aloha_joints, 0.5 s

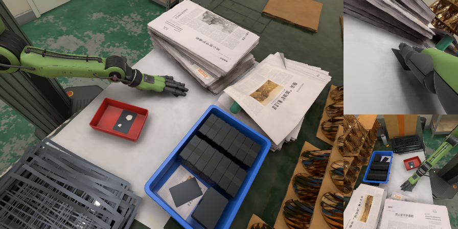R joints -5 9 84 -28 12, 496 -232 708, 26 -2 -97, 96 -11 26, 32, tips 55 104 74, 27 146 94, 4 156 98, -18 146 96. Torso joints 743. Camera 424 -678 1312, 15 49 -86, 98 -16 7
[-0.084, 0.156, 1.471, -0.488, 0.208, 0.33, 0.055, 0.104, 0.074, 0.027, 0.146, 0.094, 0.004, 0.156, 0.098, -0.018, 0.146, 0.096, 0.743]

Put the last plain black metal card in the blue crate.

[-0.168, 0.152, 1.541, -0.488, 0.201, 0.29, 0.055, 0.104, 0.074, 0.027, 0.144, 0.096, 0.004, 0.149, 0.106, -0.018, 0.143, 0.099, 0.743]
